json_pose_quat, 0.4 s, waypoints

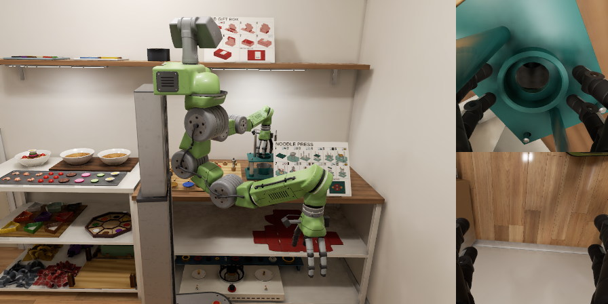R 379 -422 926, 0 0 -100, 0 100 0, 126, tips 18 -74 147, 18 74 147, -18 74 147, -18 -74 147. L 481 613 925, 1 0 -100, 61 80 1, 83, tips 18 50 146, 18 -49 146, -18 -50 147, -18 49 146. Base. Camera 31 -1218 1522, 11 95 -30, 99 -12 1
{"right": {"position": [0.379, -0.422, 0.926], "rotation": [0.001, 0.000, -1.000, 0.000], "gripper": 0.126, "thumb": [0.018, -0.074, 0.147], "index": [0.018, 0.074, 0.147], "middle": [-0.018, 0.074, 0.147], "ring": [-0.018, -0.074, 0.147]}, "left": {"position": [0.481, 0.613, 0.925], "rotation": [0.006, 0.320, 0.948, 0.002], "gripper": 0.083, "thumb": [0.018, 0.050, 0.146], "index": [0.018, -0.049, 0.146], "middle": [-0.018, -0.050, 0.147], "ring": [-0.018, 0.049, 0.146]}, "base": [0.000, 0.000, 0.000]}

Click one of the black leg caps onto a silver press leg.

{"right": {"position": [0.378, -0.422, 0.927]}, "left": {"position": [0.481, 0.613, 0.941], "rotation": [0.006, 0.317, 0.948, 0.002], "gripper": 0.082, "index": [0.018, -0.049, 0.147], "middle": [-0.018, -0.049, 0.147]}}
